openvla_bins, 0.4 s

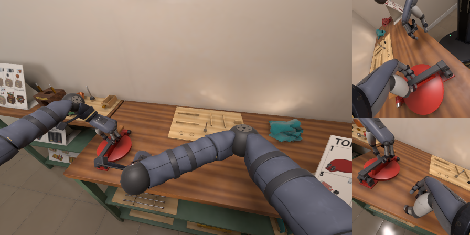R -158 206 522, -34 68 65, 17 -64 75, 22, tips 15 21 124, 15 72 126, 6 43 74, -10 40 66, -21 39 60. L -309 110 625, -4 75 66, -99 -12 9, 13, tips 14 -32 124, 24 -60 125, 6 -61 125, -10 -43 56, -22 -42 51. Base. Head 0 40. Camera 561, 0 -76 -65

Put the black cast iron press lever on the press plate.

128 128 128 128 128 128 57 128 128 128 128 128 128 128 128 128 128 128 128 128 128 128 127 129 129 128 132 123 0 128 128 128 128 128 128 128 128 128 128 128 128 128 128 128 128 128 128 128 128
